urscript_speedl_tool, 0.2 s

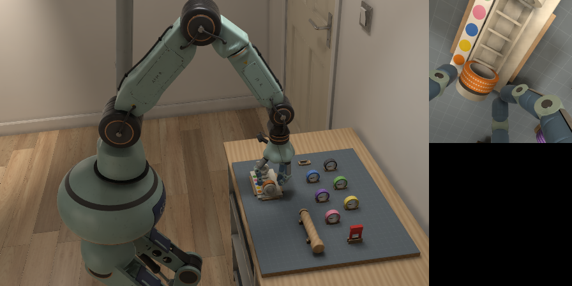R 147 967 1245, 0 100 -1, 99 0 10, 34, tips 0 -58 146, 7 4 147, -7 4 147. Base. Camera 1041, -3 55 84, 100 6 0

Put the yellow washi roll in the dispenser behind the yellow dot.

speedl(in_tool([-0.040, 0.092, -0.104, 0.00, 0.00, 0.00]), a=5)
rq_move(196)
set_thumb([0.000, 0.000, 0.000])
set_index([0.000, 0.000, 0.000])
set_middle([0.000, 0.000, 0.000])
set_base([0.000, 0.000, 0.00])
